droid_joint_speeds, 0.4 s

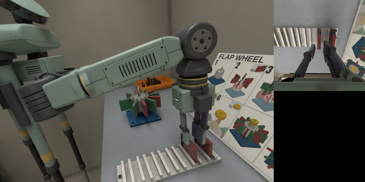R joints 83 102 -80 74 -81 102 -98, 644 -426 92, 0 -1 -100, 100 1 0, 25. Torso joints 618. Base. Camera 465 -685 349, 16 93 -34, 97 -22 -14

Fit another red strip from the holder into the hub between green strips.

[0.04, -0.10, -0.06, 0.10, -0.06, -0.10, 0.06, 0.79, 0.000, 0.000, 0.000, 0.000]
